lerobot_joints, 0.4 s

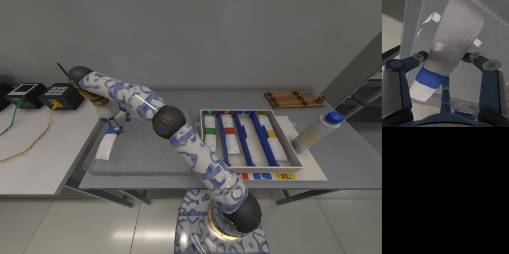R joints -43 54 41 39 -34 95 161, 406 494 91, 4 -3 -100, -7 -100 2, 70, tips 0 -46 147, 36 23 146, -33 20 146. Torso joints 462. Base. Head 0 52. Camera 16 151 568, 62 0 -78, 0 -100 0
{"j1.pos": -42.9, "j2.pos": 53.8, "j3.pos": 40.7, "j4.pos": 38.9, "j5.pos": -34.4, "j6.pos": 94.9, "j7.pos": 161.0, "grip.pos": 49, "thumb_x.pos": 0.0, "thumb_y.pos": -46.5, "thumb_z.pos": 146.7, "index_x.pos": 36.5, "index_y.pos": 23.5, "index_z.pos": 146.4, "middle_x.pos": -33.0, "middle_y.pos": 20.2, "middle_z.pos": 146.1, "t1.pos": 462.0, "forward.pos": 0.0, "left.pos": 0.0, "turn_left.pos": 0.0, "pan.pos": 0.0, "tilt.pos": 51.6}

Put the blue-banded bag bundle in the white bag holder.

{"j1.pos": -41.1, "j2.pos": 49.7, "j3.pos": 41.3, "j4.pos": 41.2, "j5.pos": -33.1, "j6.pos": 94.6, "j7.pos": 161.0, "grip.pos": 38, "thumb_x.pos": 0.0, "thumb_y.pos": -39.5, "thumb_z.pos": 145.8, "index_x.pos": 30.7, "index_y.pos": 17.6, "index_z.pos": 145.3, "middle_x.pos": -29.1, "middle_y.pos": 17.3, "middle_z.pos": 145.2, "t1.pos": 462.1, "forward.pos": 0.0, "left.pos": -0.1, "turn_left.pos": 0.0, "pan.pos": -0.1, "tilt.pos": 51.5}
